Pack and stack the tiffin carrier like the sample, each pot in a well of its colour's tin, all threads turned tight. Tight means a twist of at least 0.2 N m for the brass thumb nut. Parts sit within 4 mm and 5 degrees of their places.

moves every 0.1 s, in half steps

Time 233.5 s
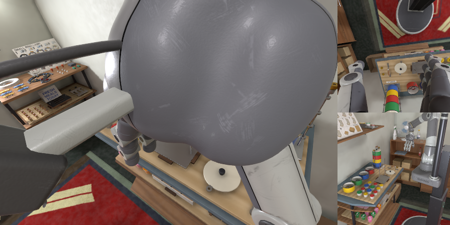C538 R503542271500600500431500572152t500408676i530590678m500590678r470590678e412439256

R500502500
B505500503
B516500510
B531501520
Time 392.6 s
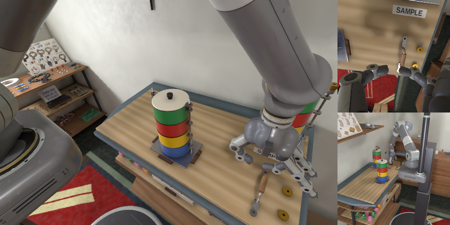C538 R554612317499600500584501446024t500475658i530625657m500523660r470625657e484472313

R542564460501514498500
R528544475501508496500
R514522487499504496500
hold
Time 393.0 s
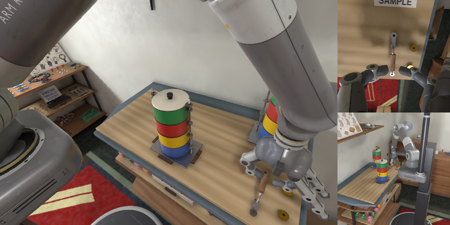C538 R560620311500600500581500441024t500475658i530625657m500523660r470625657e491481310

hold
hold
hold
hold
R498518501
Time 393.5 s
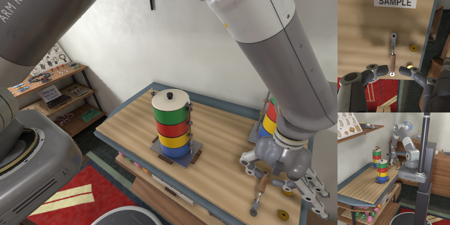C538 R560620312500600500581500441024t500475658i530625657m500523660r470625657e491481310

R496532501t500504500m500496500
R498538499t500505500
R500532500m500496500
R500518500t500504500m500496500
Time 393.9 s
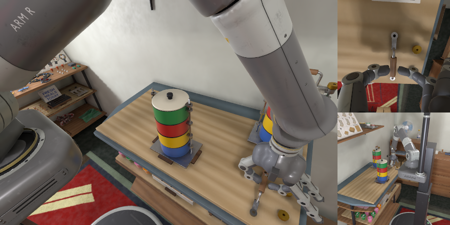C538 R559626312500600500581500441018t500478658i530625657m500520660r470625657e493485311

Rm500496500
Rt500503500m500496500
Rt500503500m500496500
Rt500504500m500496501
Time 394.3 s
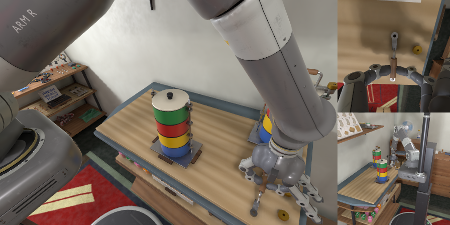C538 R559627312500600500581500441010t500482658i530625657m500515660r470625657e494486311

Rt500500499i500499501m500498499r500499501
Rt500501498i500497503m500496497r500496504
Ri500495504r500494505
Rt500504498i500495504m500495498
Rt500504499i500496503
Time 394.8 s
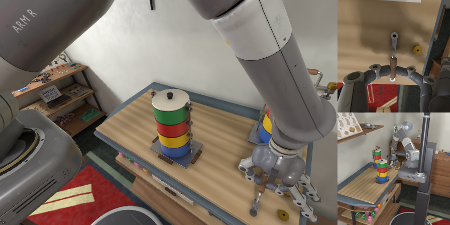C538 R559628312500600500581500441009t500482657i530620661m500514659r470617663e494486311

Ri500494505r500500499
Ri500492506m500494498r500501499
Rt500505498i500492506m500493497r500501499
Rm500492497r500501499
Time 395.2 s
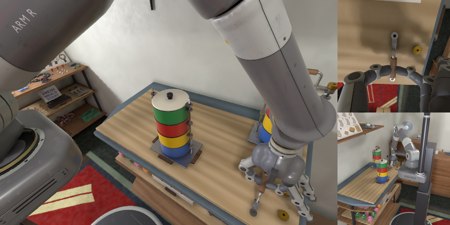C538 R559627312500600500581500441008t500482658i530613667m500514660r470612667e493486311

Rt500506497i500495503m500492496r500501499
Ri500495503m500491496r500501499
Rt500507497i500495503m500490495r500501499
Rt500507496i500493504m500489494r500501499
